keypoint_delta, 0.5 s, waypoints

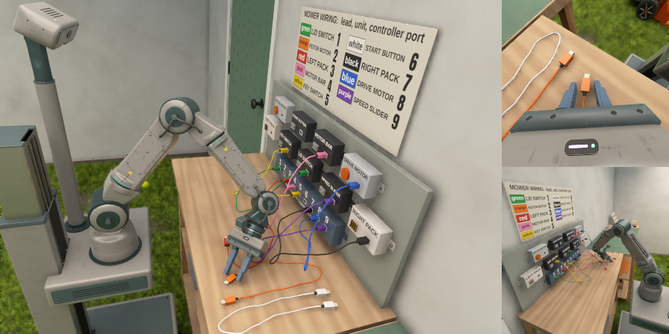R 3 721 670, -36 75 -56, -85 -1 52, 33. Base. Camera 1562, 4 48 88, 100 -7 0

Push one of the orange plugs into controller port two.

R498494499473500517529501482 B500500500
